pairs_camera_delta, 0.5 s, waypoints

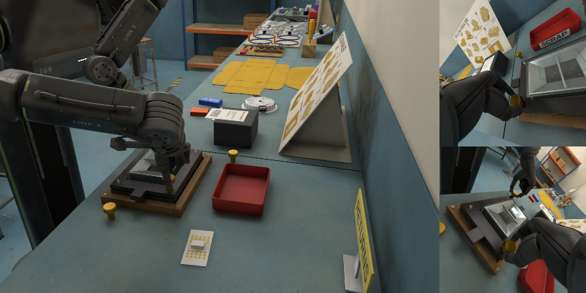R -105 66 720, 2 88 48, -2 -48 88, 11, tips 12 24 104, 13 57 106, 6 37 53, -9 35 47, -18 35 42. L -179 -29 895, 0 88 47, -95 15 -27, 11, tips 13 -23 104, 12 -55 105, 5 -38 53, -9 -36 47, -18 -35 43. Base. Camera 473, -1 -88 -47

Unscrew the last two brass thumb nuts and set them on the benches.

R: position x=-1 y=+0 z=-1 rotation rx=+0.0 ry=-0.2 rz=+0.0 grip=-11 thumb thumb_x=+2 thumb_y=+10 thumb_z=-3 index index_x=+2 index_y=-18 index_z=-5 middle middle_x=+0 middle_y=+0 middle_z=+0 ring ring_x=+0 ring_y=+0 ring_z=+0 little little_x=+0 little_y=+0 little_z=+0 | L: position x=-1 y=+0 z=-1 rotation rx=+0.0 ry=-0.1 rz=+0.0 grip=-11 thumb thumb_x=+4 thumb_y=-12 thumb_z=-3 index index_x=+2 index_y=+15 index_z=-4 middle middle_x=+0 middle_y=+0 middle_z=+0 ring ring_x=+0 ring_y=+0 ring_z=+0 little little_x=+0 little_y=+0 little_z=+0 | base forward=+0 left=+0 turn_left=+0.0
